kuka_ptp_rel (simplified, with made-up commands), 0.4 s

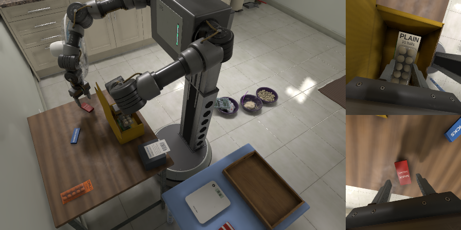R joints 79 20 -126 70 -49 2 28, 559 -251 848, 0 -1 -100, 89 45 0, 66. L joints 78 3 -122 97 -46 -16 91, 401 -4 873, 0 -21 -98, -100 -2 0, 43. Torso joints 886. Base. Camera 598 782 1827, -35 -53 -77, -86 51 4

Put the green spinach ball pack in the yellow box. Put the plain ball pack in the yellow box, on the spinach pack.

R: PTP_REL {A1 -5.10, A2 -2.84, A3 -1.04, A4 -8.35, A5 3.07, A6 1.75, A7 -2.87}
R: GRIP(61.9)
L: PTP_REL {A1 -4.13, A2 -1.26, A3 -3.16, A4 -6.20, A5 4.58, A6 -0.19, A7 -4.32}
L: GRIP(40.8)
